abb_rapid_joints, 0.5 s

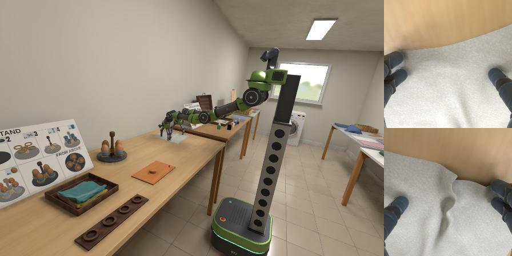R joints -9 50 40 10 -51 165, 797 -94 836, 0 1 -100, -94 -34 -1, 100, tips 0 -58 145, 12 58 146, -12 60 146. L joints -7 53 35 11 -49 163, 805 111 836, 0 0 -100, 94 -35 -1, 100, tips 0 59 146, 12 -60 147, -12 -57 147. Torso joints 568. Base. Camera -61 1470 1381, 39 -88 -26, -90 -43 11
T_ROB_R: MoveAbsJ [-8.8,50.2,39.9,9.9,-50.6,165.3], vmax, fine, tool0;
T_ROB_R: g_MoveTo 99.7;
T_ROB_R: Set_thumb [0.0,-57.5,145.5];
T_ROB_R: Set_index [11.5,58.0,146.5];
T_ROB_R: Set_middle [-11.5,60.5,146.4];
T_ROB_L: MoveAbsJ [-7.5,52.8,35.0,10.7,-49.1,162.9], vmax, fine, tool0;
T_ROB_L: g_MoveTo 100.1;
T_ROB_L: Set_thumb [0.0,58.6,145.7];
T_ROB_L: Set_index [11.5,-59.9,146.7];
T_ROB_L: Set_middle [-11.5,-57.3,146.5];
Set_torso [567.9];
Set_base [0.0,0.0,0.0];

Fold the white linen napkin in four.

T_ROB_R: MoveAbsJ [-8.8,49.9,40.2,10.0,-50.3,165.2], vmax, fine, tool0;
T_ROB_R: g_MoveTo 108.8;
T_ROB_R: Set_thumb [0.0,-63.8,145.5];
T_ROB_R: Set_index [11.5,65.2,146.3];
T_ROB_R: Set_middle [-11.5,62.6,146.4];
T_ROB_L: MoveAbsJ [-7.5,52.6,35.1,10.8,-48.9,162.8], vmax, fine, tool0;
T_ROB_L: g_MoveTo 110.1;
T_ROB_L: Set_thumb [0.0,63.6,145.6];
T_ROB_L: Set_index [11.5,-62.7,146.3];
T_ROB_L: Set_middle [-11.5,-64.0,146.6];
Set_base [0.0,-0.2,0.0];
